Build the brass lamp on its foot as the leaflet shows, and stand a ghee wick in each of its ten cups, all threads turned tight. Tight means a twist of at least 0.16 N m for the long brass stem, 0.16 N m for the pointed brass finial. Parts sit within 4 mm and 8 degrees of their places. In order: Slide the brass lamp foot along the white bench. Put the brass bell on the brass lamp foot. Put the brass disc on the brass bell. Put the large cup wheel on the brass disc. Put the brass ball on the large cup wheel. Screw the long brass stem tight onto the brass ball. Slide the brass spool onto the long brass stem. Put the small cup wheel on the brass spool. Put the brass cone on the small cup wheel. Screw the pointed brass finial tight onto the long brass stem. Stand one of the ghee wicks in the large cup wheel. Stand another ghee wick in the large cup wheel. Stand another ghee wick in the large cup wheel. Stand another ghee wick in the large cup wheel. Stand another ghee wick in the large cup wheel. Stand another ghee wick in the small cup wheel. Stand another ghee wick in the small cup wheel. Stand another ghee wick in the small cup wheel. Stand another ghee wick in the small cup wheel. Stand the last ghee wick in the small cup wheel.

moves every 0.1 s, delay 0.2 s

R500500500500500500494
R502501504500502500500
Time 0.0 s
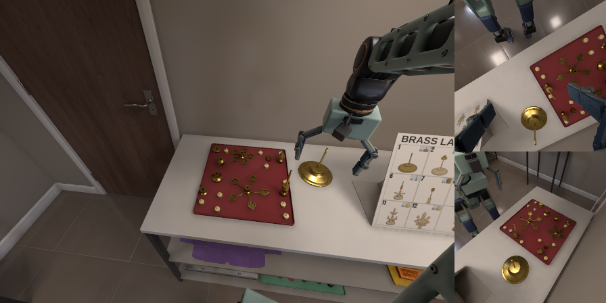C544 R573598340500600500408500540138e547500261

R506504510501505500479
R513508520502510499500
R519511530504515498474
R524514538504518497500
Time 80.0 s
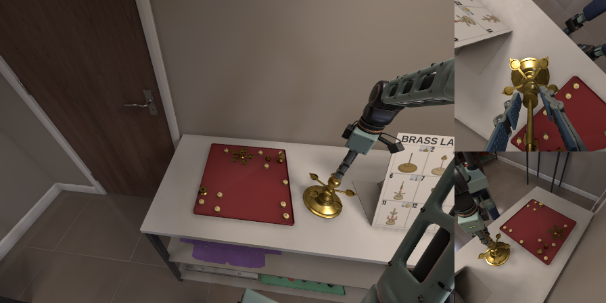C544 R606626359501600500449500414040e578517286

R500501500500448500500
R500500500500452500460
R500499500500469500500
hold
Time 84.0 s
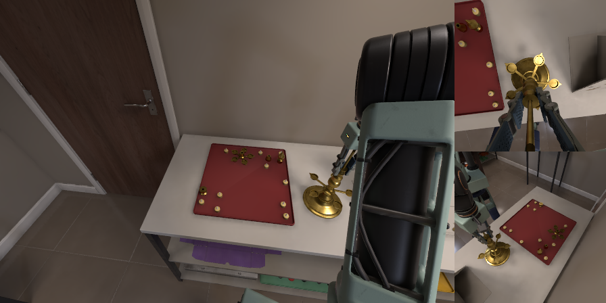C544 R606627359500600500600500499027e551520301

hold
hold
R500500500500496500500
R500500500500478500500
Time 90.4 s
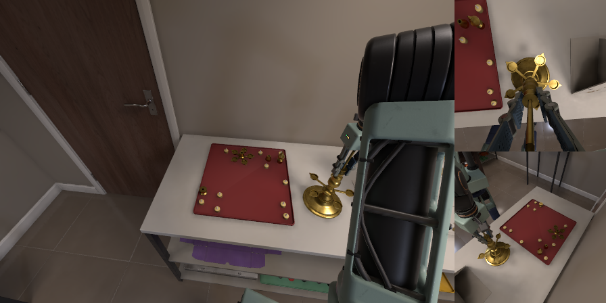C544 R606627359500600500600500501027e552520301

hold
R500500500500500500517
hold
hold
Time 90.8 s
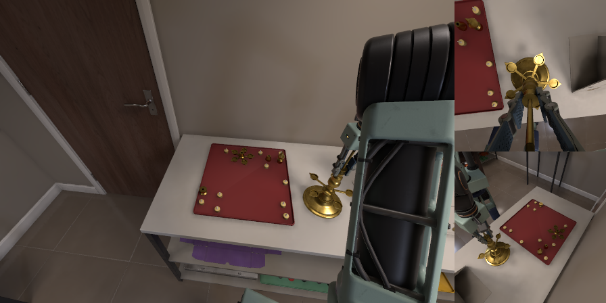C544 R606627359500600500600500500029e552520301

hold
hold
hold
R500500500500500500460
R500500500500500500460
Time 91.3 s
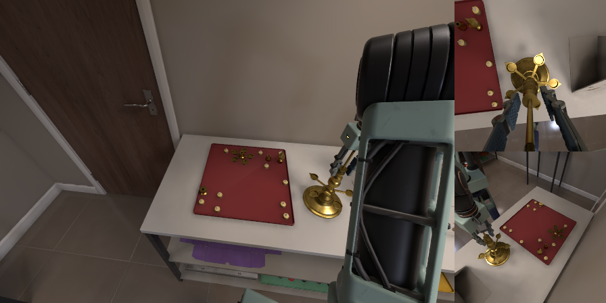C544 R606627359500600500600500500044e552520301

R500500500500500500460
R500500500500500500464
hold
hold
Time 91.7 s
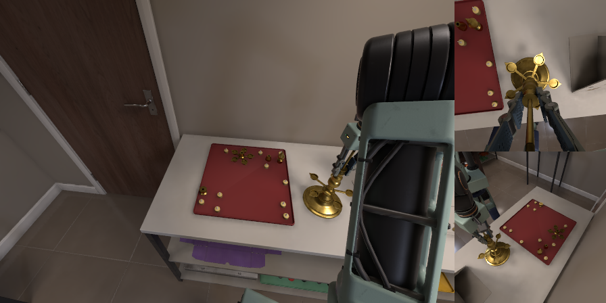C544 R606627359500600500600500500027e552520301

R500500500500502500500
R500500500500505500500
R500500500500508500500
R500500500500508500500
R500500500500507500500
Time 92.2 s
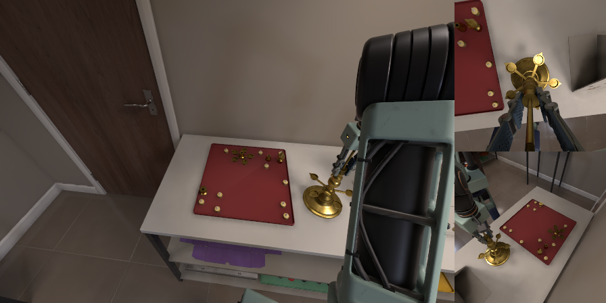C544 R605627359500600500600500494027e551520301

R500500500500505500500
R500500500500504500500
R500500500500503500500
hold
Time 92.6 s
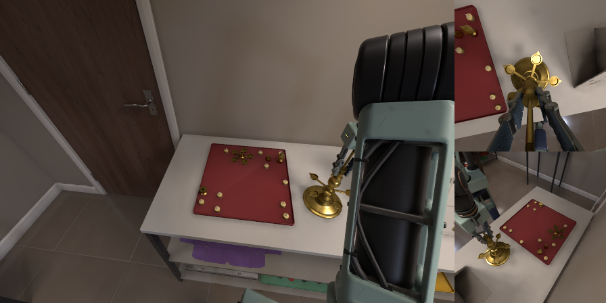C544 R605627359500600500599500488027e551520301

hold
R500500500500501500517
hold
hold
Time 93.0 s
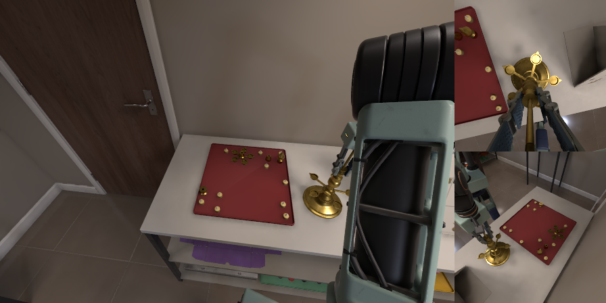C544 R605627359500600500599500486029e551520301

R500500500500501500500
hold
hold
hold
hold
